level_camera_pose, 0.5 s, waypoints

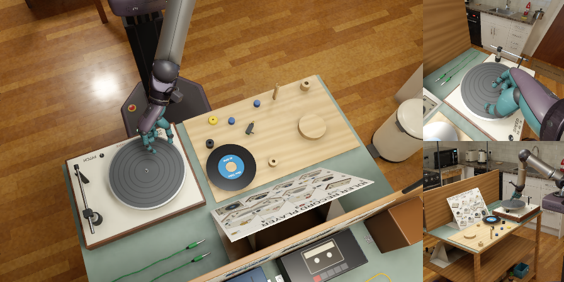R -158 965 437, 29 87 -41, -83 1 -56, 27, tips 15 18 124, 15 76 125, 7 44 74, -10 40 66, -22 39 59. Base. Camera 1161, 0 91 42, 100 0 0
R460741359529587459417501444027t500500500i500500500m500500500r500500500l500500500 B500500500

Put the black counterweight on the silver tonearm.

R489773385548572450427501432027
